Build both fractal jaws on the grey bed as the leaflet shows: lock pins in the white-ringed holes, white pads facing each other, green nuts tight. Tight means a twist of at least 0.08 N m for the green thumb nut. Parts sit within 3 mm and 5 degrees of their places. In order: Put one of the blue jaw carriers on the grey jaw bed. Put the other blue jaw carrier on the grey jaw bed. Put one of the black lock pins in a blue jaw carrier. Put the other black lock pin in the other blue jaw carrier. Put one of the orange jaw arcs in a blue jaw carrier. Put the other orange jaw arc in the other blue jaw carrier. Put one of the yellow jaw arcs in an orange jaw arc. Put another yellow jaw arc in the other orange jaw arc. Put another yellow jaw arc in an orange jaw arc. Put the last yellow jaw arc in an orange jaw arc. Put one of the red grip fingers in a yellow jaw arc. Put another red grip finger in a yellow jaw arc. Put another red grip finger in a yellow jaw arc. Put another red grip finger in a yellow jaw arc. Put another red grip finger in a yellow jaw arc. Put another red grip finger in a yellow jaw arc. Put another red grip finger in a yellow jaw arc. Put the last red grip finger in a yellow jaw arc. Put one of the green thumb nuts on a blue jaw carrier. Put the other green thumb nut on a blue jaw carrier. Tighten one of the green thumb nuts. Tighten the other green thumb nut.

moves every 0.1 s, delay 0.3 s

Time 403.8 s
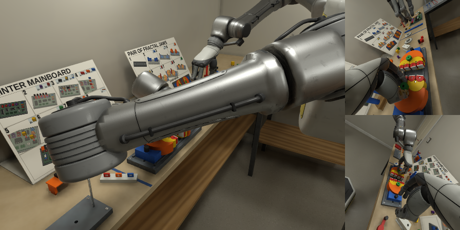C528 R533589488500600500421500438034t514525634i525576635m507576635r489544571e627505536 L490615439500600500497500400017t516467634i526433636m507434635r489455561e470550328

L500499499499536500500t500483495i498508497m500508497
L501499499500537499500t500484495
L502499498500538499500t500484495m500508497
L502499498499539499500t500484495
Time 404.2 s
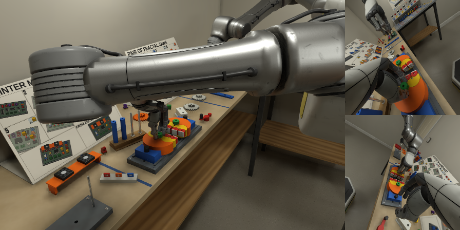C528 R533590489500600500421500438034t514525634i525576635m507576635r489544571e627505536 L490615439499600500449500414017t516466634i526433635m506434635r489453560e467533337

L502499499499540500500t499484495
L501499499499545500500t499484495e506508544
L501500499499551501500t499484495i499508498
L501500499499555501500t499484495
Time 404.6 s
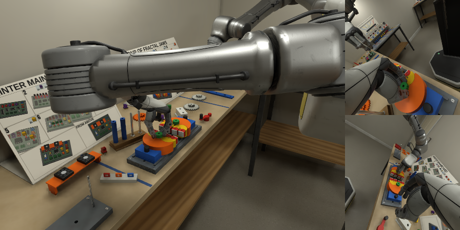C528 R533589488500600500421500438034t514525634i525576635m507576635r489544571e627505536 L490615439500600501412500453017t516467634i525433635m507434635r489453560e467536347

L501500499499556501500t499484495e514502551
L501500498499557501500t499483495
L501499498499557501500t499483495
L501500499499543501500t499483495e512499530
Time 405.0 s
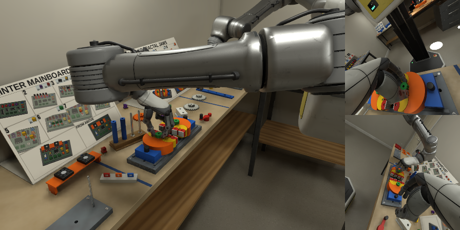C528 R533590489500600500421500438034t514525634i525576635m507576635r489544571e627505536 L490615439500600501402500522017t516467634i525434635m507435635r489453560e470539365

L501500499499520502500t499483495i499507498
L500500498499505502500t499483495
L500500498t499483495
Lt499483495
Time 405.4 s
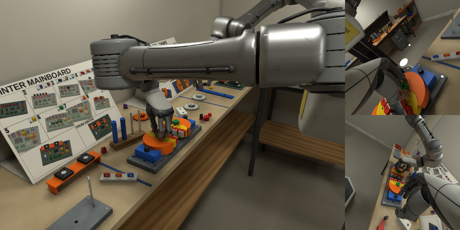C528 R533590489500600500421500438034t514525634i525576635m507576635r489544571e627505536 L490615439501600501443500582016t516467634i525434635m507435635r489453560e475538380

Lt499486496i499505498m500505498
Lt499495498i500502499m500502499
Lt500501500i500499500m500499500
hold
Li500499500m500499500
Lt500501500i500499500m500499500
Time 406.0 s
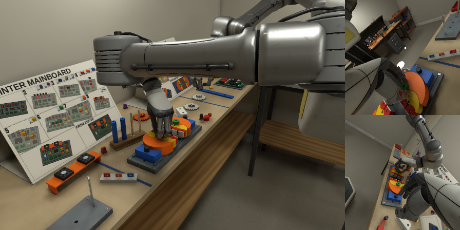C528 R533590489500600500421500438034t514525634i525576635m507576635r489544571e627505536 L490615439500600500447500585017t516468634i526434635m507435635r489453560e475537381

Lt500502500i500497500m500497500
Lt499506500i500493500m500492500r500501503
Li500493500m500491500r500502506
Lt500503500m500494500r500503507
Lr500502507
Lt500499500
